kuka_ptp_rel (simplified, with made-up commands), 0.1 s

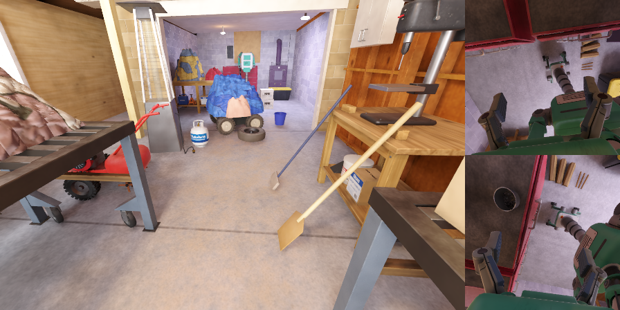R joints 167 -5 11 57 2 -109 102, 433 -187 1459, 0 0 -100, -100 0 0, 116. L joints 161 4 33 52 -15 -114 25, 437 181 1471, 0 0 -100, 0 -100 0, 116. Torso joints 338. Base. Camera -8389 519 1344, 90 1 -43, 0 -100 -2

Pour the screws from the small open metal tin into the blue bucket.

R: PTP_REL {A1 0.27, A2 0.11, A3 -0.14, A4 0.59, A5 0.19, A6 0.59, A7 0.37}
L: PTP_REL {A1 0.05, A2 -0.01, A3 0.01, A4 0.05, A5 0.02, A6 0.01, A7 0.03}
